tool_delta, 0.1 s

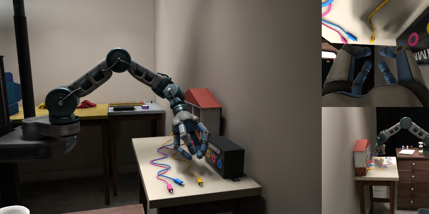R 118 284 751, 24 68 -69, 83 -52 -22, 35, tips 0 -27 158, 27 0 158, 0 27 157, -27 0 157. Base. Camera 371, 0 17 99, 100 0 0

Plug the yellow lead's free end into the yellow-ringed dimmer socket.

R490502525511492512501t500500500i500500500m500500500r501500501 B500500500
